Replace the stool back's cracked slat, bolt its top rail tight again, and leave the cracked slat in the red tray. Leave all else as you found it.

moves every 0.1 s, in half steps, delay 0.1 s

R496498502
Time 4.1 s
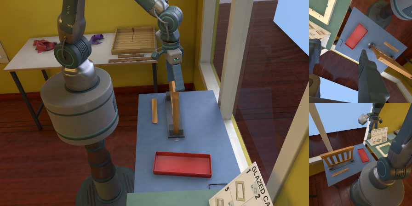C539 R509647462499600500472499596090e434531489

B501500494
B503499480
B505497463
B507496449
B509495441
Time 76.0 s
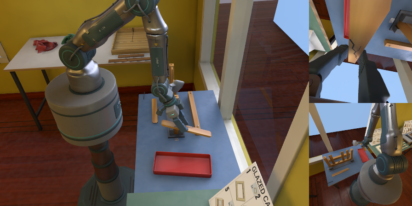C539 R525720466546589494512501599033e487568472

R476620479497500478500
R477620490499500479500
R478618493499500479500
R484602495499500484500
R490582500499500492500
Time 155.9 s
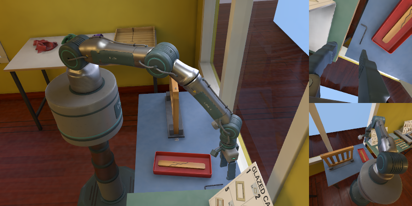C539 R566744424500600500481500598060e499616454

done
